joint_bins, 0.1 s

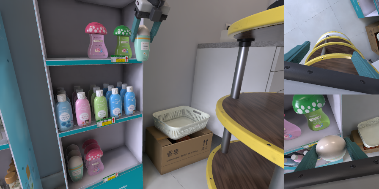R joints 10 39 27 131 78 -62 -29, 561 -196 882, 42 -52 -74, -77 -64 1, 68. L joints -20 -8 -5 134 -12 57 22, 361 120 1060, 0 0 -100, 0 -100 0, 110. Camera 412 405 824, 23 -93 -28, -97 -24 1

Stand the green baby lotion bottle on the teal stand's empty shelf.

122 132 129 114 136 126 118 144 128 128 128 128 128 128 128 255
